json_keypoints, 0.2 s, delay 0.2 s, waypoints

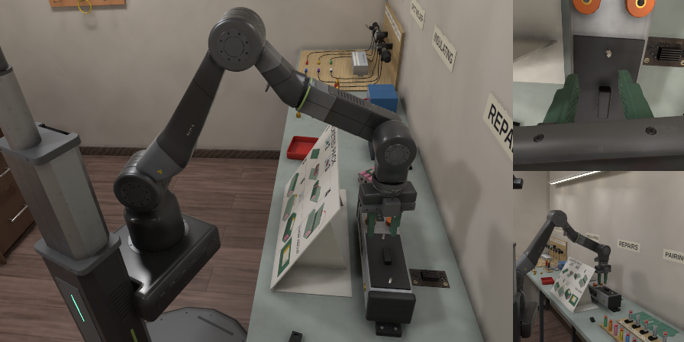R 231 -552 142, 0 0 -100, 51 -86 0, 40. Base. Camera -488 -692 787, 70 45 -56, 51 -86 -6
{"arm": {"points": [231.0, -551.8, 262.2, 215.6, -526.5, 142.1, 246.3, -578.0, 142.2]}, "base": [0.0, 0.0, 0.000]}

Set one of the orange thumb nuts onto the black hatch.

{"arm": {"points": [293.8, -509.6, 263.0, 272.4, -488.5, 143.1, 314.2, -531.5, 143.0]}, "base": [-0.2, 0.4, 0.000]}
